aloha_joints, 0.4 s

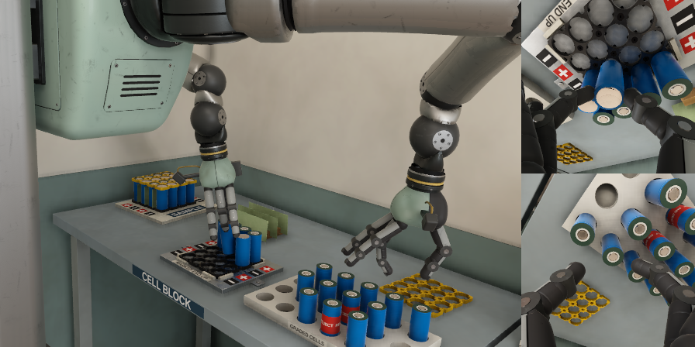R joints 98 62 -121 109 -64 -1 5, 451 -343 137, -2 6 -100, -64 76 6, 47, tips 0 -33 144, 23 102 129, 0 31 146, -23 102 129. L joints 84 34 -111 114 -58 -18 31, 442 90 105, 10 -17 -98, 71 70 -5, 26, tips 0 24 144, 23 -88 141, 0 -20 147, -23 -78 145. Torso joints 891. Base. Camera -371 -715 511, 73 64 -25, 67 -74 5
[1.466, 0.588, -1.939, 1.992, -1.016, -0.317, 0.533, 0.21, 0.000, 0.024, 0.144, 0.023, -0.088, 0.141, 0.000, -0.020, 0.147, -0.023, -0.078, 0.145, 1.713, 1.077, -2.119, 1.906, -1.120, -0.016, 0.093, 0.37, 0.000, -0.033, 0.144, 0.023, 0.102, 0.129, 0.000, 0.031, 0.146, -0.023, 0.102, 0.129, 0.891, 0.000, 0.000, 0.000]

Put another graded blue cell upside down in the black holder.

[1.449, 0.585, -1.946, 1.975, -0.997, -0.328, 0.514, 0.09, 0.000, 0.013, 0.140, 0.023, -0.089, 0.140, 0.000, -0.002, 0.140, -0.023, -0.078, 0.145, 1.626, 1.075, -2.149, 1.788, -1.045, -0.044, -0.018, 0.37, 0.000, -0.033, 0.144, 0.023, 0.102, 0.129, 0.000, 0.031, 0.146, -0.023, 0.102, 0.130, 0.893, 0.000, 0.000, 0.000]
